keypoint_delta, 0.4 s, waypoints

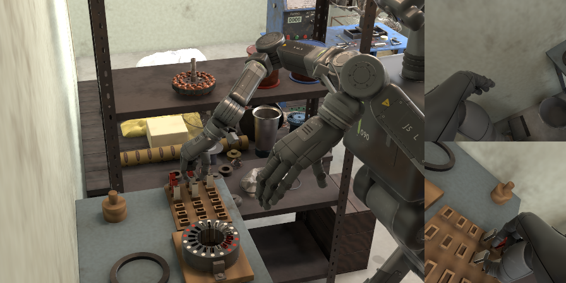R -53 882 1310, -1 100 0, -97 -1 -25, 13, tips 15 27 125, 15 67 125, 6 43 74, -10 40 66, -21 39 60. L 136 532 753, 0 100 0, 94 0 34, 96, tips 15 12 123, 21 -106 124, 4 -106 125, -13 -107 122, -28 -104 102. Camera 964, 0 50 86, 100 0 0

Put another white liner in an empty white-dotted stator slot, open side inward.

R499525500493499498510499502t500506500i500495500m500500500r500500500l500500500 L500500500500500500500500500
